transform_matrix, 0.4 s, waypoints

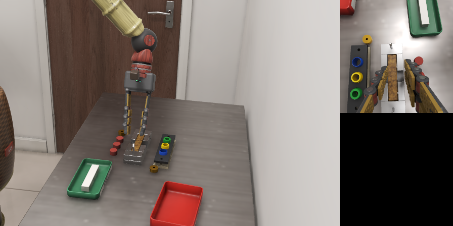R 638 -22 84, -2 -42 -91, -100 6 0, 34. Camera 821 -1220 747, -6 89 -45, 99 9 5
matrix: -0.052 -0.998 -0.023 0.638 -0.904 0.057 -0.425 -0.022 0.425 -0.001 -0.905 0.084; gripper: 0.034

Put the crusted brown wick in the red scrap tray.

matrix: -0.055 -0.998 -0.023 0.650 -0.864 0.059 -0.500 -0.017 0.500 -0.007 -0.866 0.081; gripper: 0.033
